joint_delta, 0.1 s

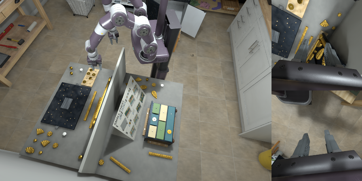R joints 11 29 47 111 0 -7 64, 301 -235 149, 1 0 -100, 96 27 1, 43. L joints 3 21 24 98 0 37 84, 450 206 318, 1 0 -100, -100 5 -1, 44. Torso joints 927. Base. Camera 289 955 1255, -10 -48 -87, -99 15 3

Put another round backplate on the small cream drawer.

R500500500500498500502500 L452576508444509473486500 B500500500
